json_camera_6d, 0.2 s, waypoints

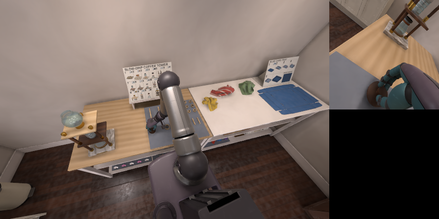R -109 173 961, 0 60 80, -98 16 -12, 15, tips 16 32 125, 24 62 126, 6 62 125, -10 43 56, -22 42 51. Base. Camera 919, 0 -60 -80
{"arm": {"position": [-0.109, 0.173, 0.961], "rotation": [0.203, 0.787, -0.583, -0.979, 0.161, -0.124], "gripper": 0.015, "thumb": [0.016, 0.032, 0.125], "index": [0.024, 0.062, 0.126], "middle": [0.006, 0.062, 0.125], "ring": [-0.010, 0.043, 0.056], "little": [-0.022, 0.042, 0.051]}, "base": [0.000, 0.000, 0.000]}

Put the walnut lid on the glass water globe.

{"arm": {"position": [-0.109, 0.161, 0.945], "rotation": [0.215, 0.783, -0.583, -0.977, 0.169, -0.133], "gripper": 0.001, "thumb": [0.016, 0.040, 0.122], "index": [0.023, 0.057, 0.124], "middle": [0.006, 0.057, 0.124], "ring": [-0.010, 0.042, 0.056], "little": [-0.021, 0.041, 0.052]}, "base": [0.000, 0.000, 0.000]}
